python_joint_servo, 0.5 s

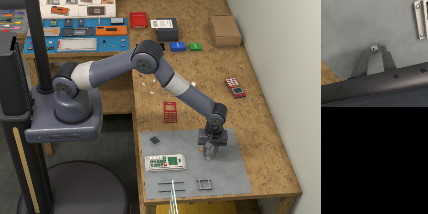R joints 22 64 57 0 59 76, 604 -215 34, -1 1 -100, -99 14 1, 30. Torso joints 535. Base. Camera 223 -1339 1410, 11 71 -70, 99 -11 4
arm.servo_j([0.378, 1.110, 1.003, 0.004, 1.035, 1.329])
arm.gripper.move(0.030)
torso.move(0.535)
base.move(0.000, 0.000, 0.000)

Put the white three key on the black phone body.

arm.servo_j([0.374, 1.137, 1.005, 0.004, 1.006, 1.308])
arm.gripper.move(0.020)
